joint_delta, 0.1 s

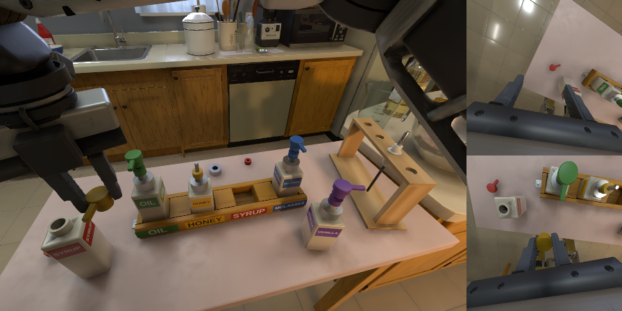R joints 122 -6 -94 87 -58 85 69, 313 119 227, 1 0 -100, 37 -93 0, 26. L joints 119 68 -95 99 -75 110 -132, 399 361 254, 0 0 -100, 26 -97 0, 72. Torso joints 402. Base. Camera 123 -17 425, 75 -16 -64, -21 -98 0

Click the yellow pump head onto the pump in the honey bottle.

R501565492501505527421492 L501499501499501501500500 T499 B500500500
